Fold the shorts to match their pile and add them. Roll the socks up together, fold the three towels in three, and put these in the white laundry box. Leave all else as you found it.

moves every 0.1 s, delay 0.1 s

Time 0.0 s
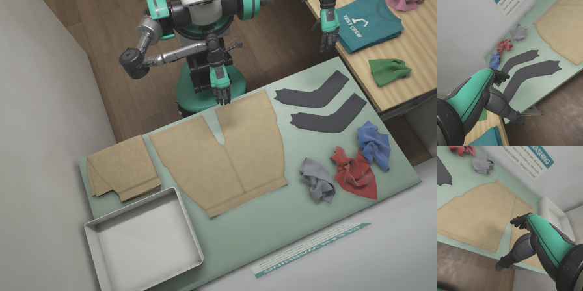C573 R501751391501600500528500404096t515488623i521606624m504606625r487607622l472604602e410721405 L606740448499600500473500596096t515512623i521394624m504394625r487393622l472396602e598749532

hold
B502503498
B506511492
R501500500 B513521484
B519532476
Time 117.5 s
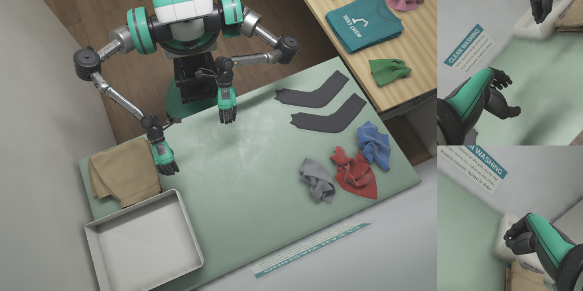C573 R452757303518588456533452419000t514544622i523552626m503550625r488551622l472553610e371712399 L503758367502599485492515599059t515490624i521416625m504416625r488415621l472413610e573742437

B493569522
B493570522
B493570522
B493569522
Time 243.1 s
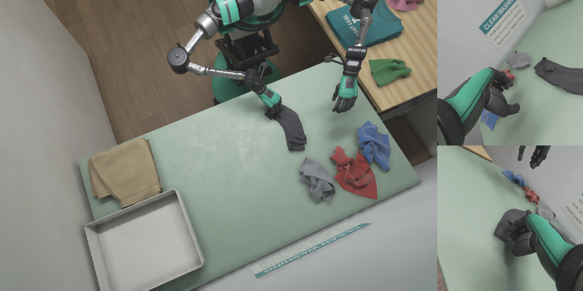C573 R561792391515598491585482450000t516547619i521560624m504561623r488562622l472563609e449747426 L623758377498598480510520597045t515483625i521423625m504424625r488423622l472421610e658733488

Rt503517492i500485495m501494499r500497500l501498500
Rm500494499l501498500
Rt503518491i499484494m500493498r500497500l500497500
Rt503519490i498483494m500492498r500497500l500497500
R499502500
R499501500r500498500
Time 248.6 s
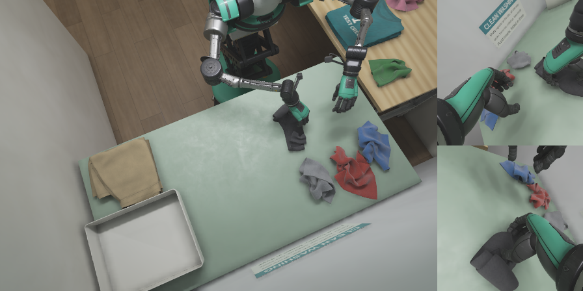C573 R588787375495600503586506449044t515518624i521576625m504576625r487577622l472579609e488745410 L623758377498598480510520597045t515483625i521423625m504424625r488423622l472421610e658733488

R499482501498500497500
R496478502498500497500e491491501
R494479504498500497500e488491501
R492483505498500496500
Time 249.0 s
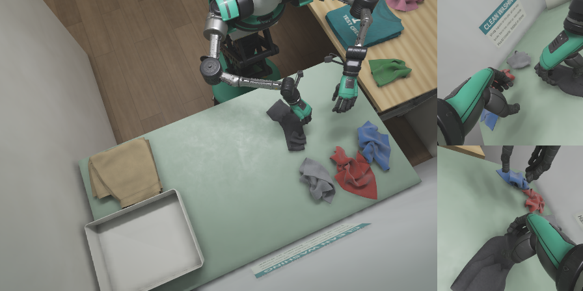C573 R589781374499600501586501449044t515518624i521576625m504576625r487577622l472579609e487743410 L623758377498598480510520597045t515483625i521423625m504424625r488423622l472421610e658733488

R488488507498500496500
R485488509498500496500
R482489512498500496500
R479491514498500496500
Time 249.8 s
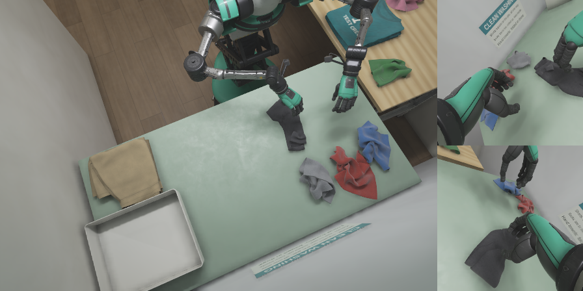C573 R578772381509599494586489449044t515518624i521576625m504576625r487577622l472579609e470742414 L623758377498598480510520597045t515483625i521423625m504424625r488423622l472421610e658733488

hold
R498499503t500495500i500505500m500505500r500505500l500505500 L494503498500504499500t500494500i500506500m500505500r500506500l500504500
R495500507500502500500t500492500i500508500m500507500r500508500l501504500 L485509493501510499500t500489500i500511500m500511500r500512500l500510500
R493502510500503500500m500506500l501504500 L477515489501515499500t500488500i500512500m500512500r500513500l500510500
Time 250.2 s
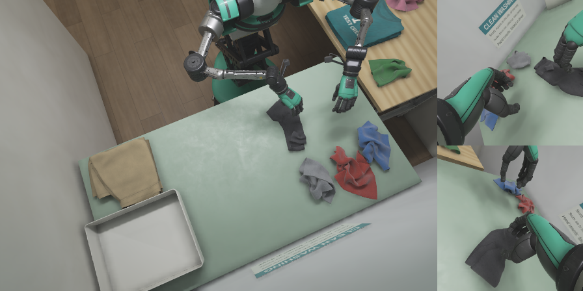C573 R578772381509599495586490449046t515517624i521577625m504578626r487578622l472580609e470742414 L622759377498598480512520597042t515482625i521425625m504425625r488424622l472422610e658733487

R493503511500503500500i500503500l500504500 L475517489501517500500t500497500i500503500m500502500r500506499l500507500
R493504510501503500500 L476517489501517500500t500490497i500506498m500502499r500504499l500507500
R493504509501504500500 L477516490501516500500t500498500i500503500m500503500r500502500l500503500
R494505509500504501500 L476516490501516500500t500497500i500504500l500503500
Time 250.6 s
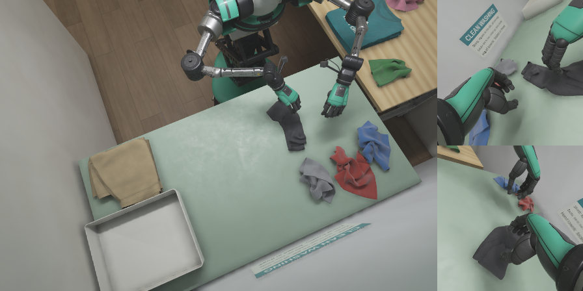C573 R575773385509599494583490446058t515510624i521584625m504583625r487584622l472586609e467742415 L613765372494598483534518592022t515472624i521435625m504433625r488436621l472433610e653737481

R494506508500503501500 L477517491501517499500t500500501m500504501
R495506507500503500500 L478517491501517499500t501488497i500506499m500503499
R495506505500503500500 L479516491501517499500t500499500i500501500m500501500
R496507505500503500500 L479516491501513500500t499497501i500503501m500505500r500506500l500506500
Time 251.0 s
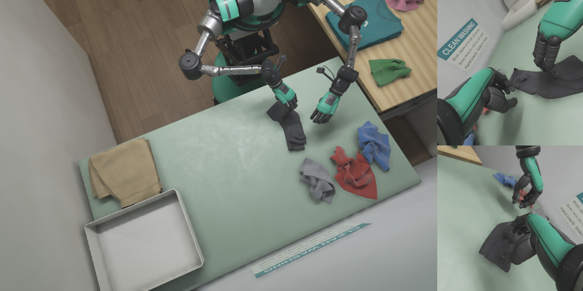C573 R573775388508600494581490442059t515510624i521584625m504583625r487584622l472587609e464743416 L604772369492599486552516584015t515468624i521439625m504438626r488438622l472436610e646742473

R496509504e495499503 L478515492i500503500e482504488
R496510504 L477516493t500497500i500505500m500505500r500506500l500507499e486503491
R496511504 L477515494t500494500i500506500m500505500r500506500l501507499e488503492
R496514503 L480517494m500505500r500506500
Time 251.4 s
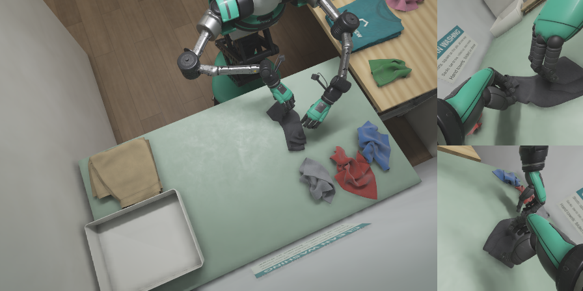C573 R571779390508600494579490439059t515510624i521584625m504583625r487584622l472587609e462743417 L595778365490599489564515575006t515464625i521443625m504443625r488443622l472441610e638744467

R497514502 L485516495t500495500i500504500m500505500
R499514501 L489515497t501492497i499506498m500503499
R500515501 L495515499t502481492i499512495m500505497
R500516500 L498515500t502479491i499513495m500505497
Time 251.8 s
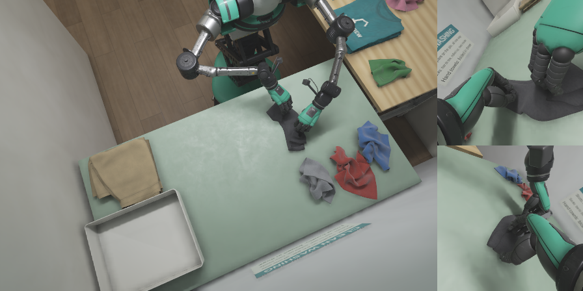C573 R569785391508600494579490439059t515510624i521584625m504583625r487584622l472587609e461745418 L588786363490599489564515576000t515458625i521448626m504449625r488449622l473447609e634747465

R500517500 L499516500t502488496i499508497m500503499
R499514501t500503500i500499500m500499500r500495500l500495500 L499513500t501499499i499503499m500500501
Rt501508500i500496500m500498500r500493500l500493500 Lt502493498i499507498m500502500r500504500l500504500
R498501502t500501500i500499500m500499500r500496500l500497500 Lt503480491i498514494m501505497
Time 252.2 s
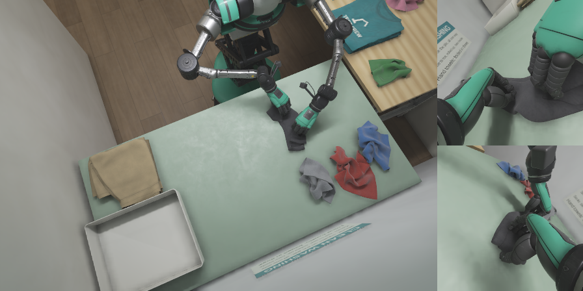C573 R569792391508600494579490439058t515510624i521584625m504584625r487583622l472585610e461748419 L587792362490599488564515576000t514456624i521448626m504450625r488450622l473447609e633750465

R498501502500500499500t501511499i500494500m500496499r500496500l500497500 Lt505468483i498520490m501508495
R497501502t501523496i500487499m500491499l500497500 Lt506468482i498520490
R497501502t503535490i500481497m500488498r500497500 Lt506470483
R497500502500500500500t502529490i500482496m500487498r500494500l500494500
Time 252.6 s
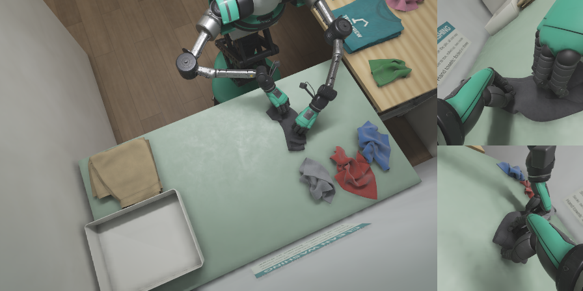C573 R569792391509599493579489439039t516524623i521576625m504580625r487577622l472579609e459748420 L587792362490599488564515576000t514453622i521448626m505450624r488453622l473451609e633750465

R498500502t501512496i500490498m500489499r500491500l500492500
R498500502499500499500t500500501i500496500m500494500
R498501502t499490505i500501501m500499501r500499500l500499500
R498501501t498481506i500505502m500502501l500502500
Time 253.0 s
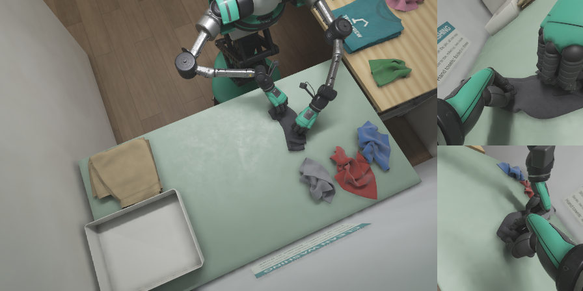C573 R568792392510599493579488439006t517545618i521564623m504568624r487569622l472571609e458748420 L587792362490599488564515576000t514452622i522449626m505450624r488453622l473451609e633750465

R498500501t498480505i500507501m500502501r500502500
R497500502500500499500t499488503i500504501m500499501r500499500l500499500
R497501502499500499500
R498501502t500502500i500497500m500495500r500497499l500497500
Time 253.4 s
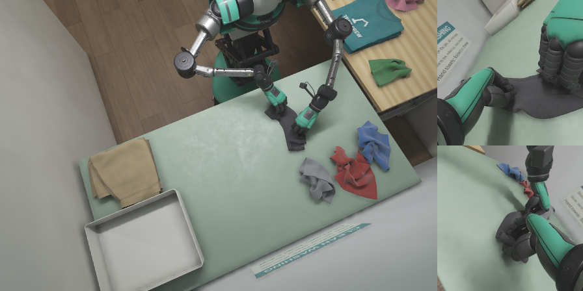C573 R567792393511599492579487440030t515525624i521569625m504571625r487571622l472573609e457748421 L587792362490599488564515576000t514452622i522449626m505450624r488453622l473451609e633750465

R498501502t501512498i500495499m500496499r500495499l500495500
R498501502500500499500t502524493i499489497m501493498
R497502502t503532487i499484495m501490496r500496500l500497500
R497501502500500499500t503526488i499486496m501490497r500497500l500498500
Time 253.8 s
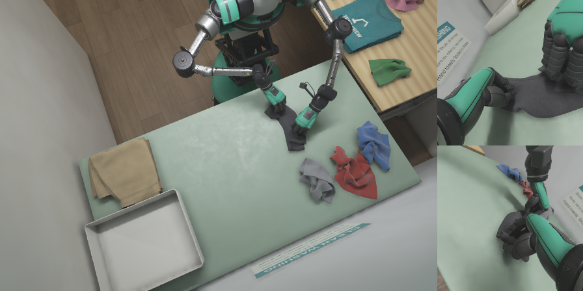C573 R566792393512599491578485440015t516536622i521564624m504569625r487566621l472567610e455748422 L587792362490599488564515576000t514452622i522449626m505450624r488453622l473451609e633750465

R497501502499500499500t502518491i500487496m500492498r500497500l500497500
R498501502r500497500
R498501502t503518491i500485495m500492498r500497500l500497500
R498501502500500499500i499484495r500497500l500497500
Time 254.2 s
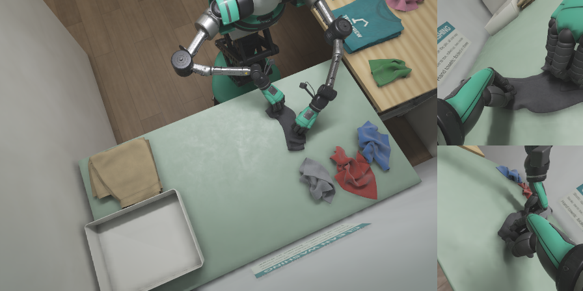C573 R565792394513599489578483440003t516545619i521562624m504564624r487563621l472564610e454748423 L587792362490599488564515576000t514452622i522449626m505450624r488453622l473451609e633750465

R498501502t502519491m500491498r500497500
R498501502t502520490i499483494
R498501502m501491497r500497500l500498500
Rt503521489i500482493m501490496
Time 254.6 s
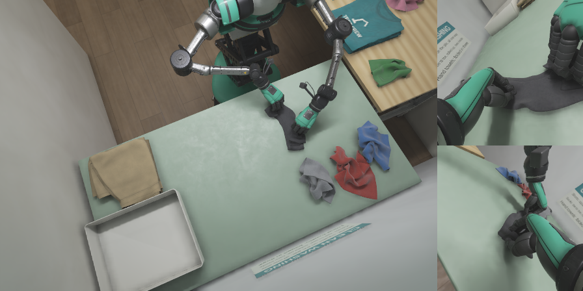C573 R565792394515598489578482440003t516545620i520562625m504564625r487561622l472562610e453748424 L587792363490599488564515576000t514452622i522449626m505450624r488453622l473451609e633750465

hold
Ri500482494
R499501501 L501501500
Rr500498500
Ri498482493l501499500
Rt502522488m500490496r500497499
Ri499481493
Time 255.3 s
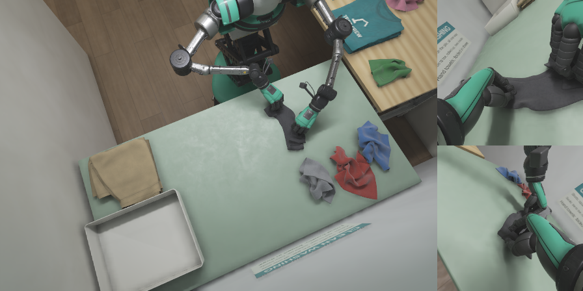C573 R564792395515598489578482440002t516545620i520562625m504563625r487559622l472559610e452748424 L587792363490599488564515575000t514452622i522449626m505450624r488453622l473451609e633750465

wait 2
R500499499502500503500 L503491501
R501497499504500505500 L506481502
R501495499504500506500m501490497 L510476503
R501494499504500506500 L512479505500501501500
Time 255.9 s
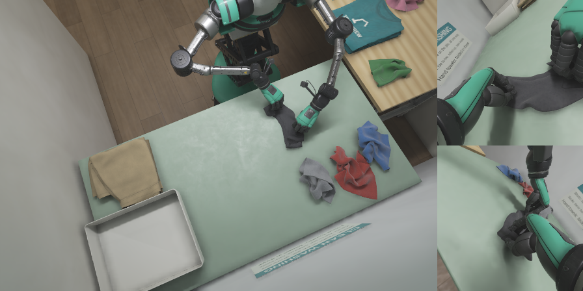C573 R564791395511599491579486440002t517545621i521562625m503562624r487557621l473559609e454747423 L588789363490599488564515576000t514451622i522449626m505450624r488453622l473451609e634749465

R502492498506500507500e513492490 L516482510497502503500e519497512
R503490498507500509500t502523488l500499500 L521485515493502506500e529503521
R504489497508500510500i499481493 L527487521491502508500t505474485i497519491m500508496r500496500l500496500
R504489498508500511500 L530488526491502508500
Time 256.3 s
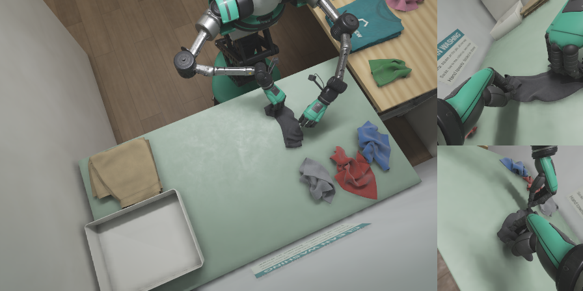C573 R564788394501600499579499439002t517545621i521562625m504561625r487557621l473559609e459745419 L594781366486598484564521574000t514451622i522449626m505450624r488453622l473451609e642747470

R503489497508500511500t502524488m501490496r501499500 L529492528492502508500t504477488i497517492m500507497
R503490497507500511500l500499500 L528495528492503508500t503487493i499512495m500504498
R504492496508500511500i498481492 L526498526493503508500t502495497i499507497m500501499
R505494495508500511500t502525487r500499500 L525500525494503507500t501503500i499502500m500499501
